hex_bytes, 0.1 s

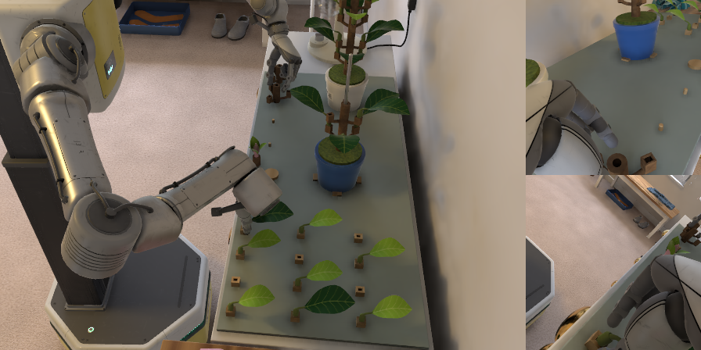R -55 953 852, -1 100 1, -17 -1 99, 13, tips 15 30 135, 17 72 136, 7 47 80, -11 44 71. L 31 926 1390, -30 89 -35, -75 0 66, 23, tips 14 -23 134, 17 -78 136, 7 -47 80, -11 -43 71. Base. Camera 998, -1 68 73, 100 1 0

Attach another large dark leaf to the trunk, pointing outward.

800800800800800800F3C800800800800800800800800800800800800800800800800800800C71800800800800800800800800800800800800800800800
